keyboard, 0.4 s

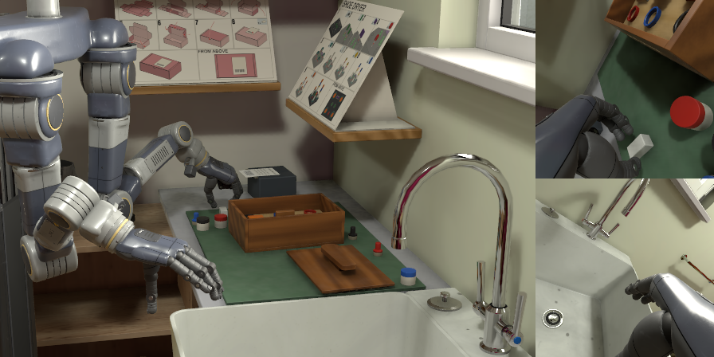R -132 566 1311, 34 94 -6, 93 -34 -14, 96, tips 15 -12 123, 21 106 124, 4 106 125, -13 107 122, -28 104 102. L -113 672 2184, -1 94 34, -99 5 -15, 29, tips 15 -25 124, 23 -69 125, 7 -68 126, -10 -40 66, -22 -39 60. Base. Camera 1557, 0 27 96, 100 -1 0

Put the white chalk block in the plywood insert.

L> d1 f14 x16 thumb 0 -3 0 index 0 4 0 middle 0 6 0
